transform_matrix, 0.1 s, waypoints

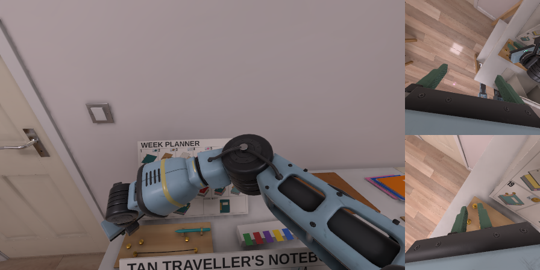R 536 123 53, 32 20 -93, 52 -86 -1, 24. L 451 345 350, 0 0 -100, 0 -100 0, 110. Base. Camera 188 -27 565, 83 -27 -49, -31 -95 0
right matrix: 0.795 0.518 0.316 0.536 0.477 -0.855 0.203 0.123 0.376 -0.010 -0.927 0.053; gripper: 0.024
left matrix: 1.000 0.000 0.000 0.451 0.000 -1.000 0.000 0.345 0.000 0.000 -1.000 0.350; gripper: 0.110
base: 0.000 0.000 0.000

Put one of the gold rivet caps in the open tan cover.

right matrix: 0.795 0.518 0.317 0.548 0.476 -0.855 0.203 0.123 0.376 -0.010 -0.927 0.025
left matrix: 1.000 0.000 0.000 0.450 0.000 -1.000 0.000 0.345 0.000 0.000 -1.000 0.350
